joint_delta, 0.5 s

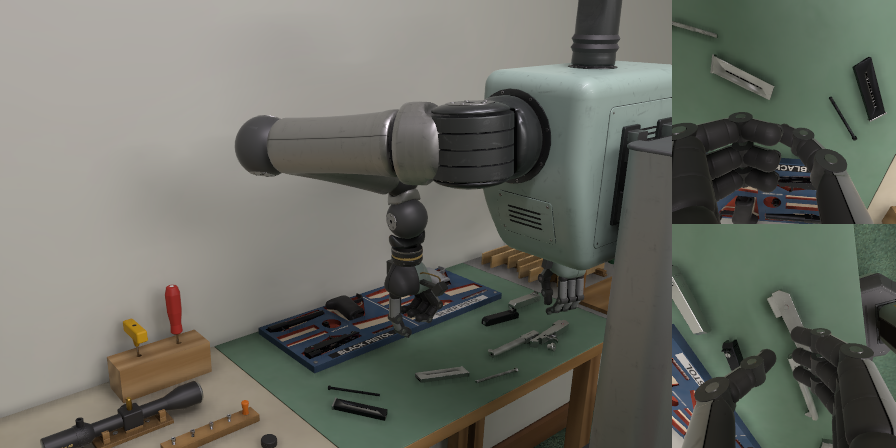R joints 71 80 -115 136 -52 -40 -32, 290 -332 80, 16 -2 -99, -96 25 -16, 15, tips 0 -17 145, 23 16 147, 0 16 147, -23 16 147. L joints 85 25 -111 125 -71 -17 96, 344 77 120, 0 -4 -100, 2 100 -4, 0, tips 0 0 145, 23 -11 108, 0 -11 108, -23 -11 109. Torso joints 890. Base. Camera -517 913 739, 75 -58 -32, -61 -79 0

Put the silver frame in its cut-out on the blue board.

R491457502411463604307521t500489500i500510500m500511500r500511500 L500500500501500499500500t500500500i500500500m500500500r500500500 B500500500
